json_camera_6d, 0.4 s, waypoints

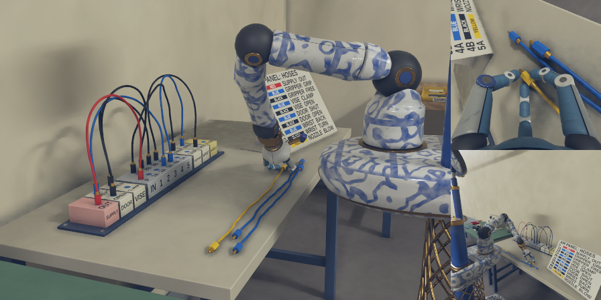R 186 50 1673, 29 46 84, -22 88 -41, 21, tips 0 -20 147, 17 7 145, -17 6 146. Base. Camera 530, -3 -96 -27
{"arm": {"position": [0.186, 0.050, 1.673], "rotation": [0.932, 0.066, -0.357, -0.221, 0.883, -0.414], "gripper": 0.021, "thumb": [0.000, -0.020, 0.147], "index": [0.017, 0.007, 0.145], "middle": [-0.017, 0.006, 0.146]}, "base": [0.000, 0.000, 0.000]}

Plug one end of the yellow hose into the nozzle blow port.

{"arm": {"position": [0.186, 0.053, 1.675], "rotation": [0.932, 0.067, -0.357, -0.223, 0.882, -0.415], "gripper": 0.017, "thumb": [0.000, -0.015, 0.147], "index": [0.013, 0.008, 0.147], "middle": [-0.014, 0.008, 0.147]}, "base": [0.000, 0.000, 0.000]}
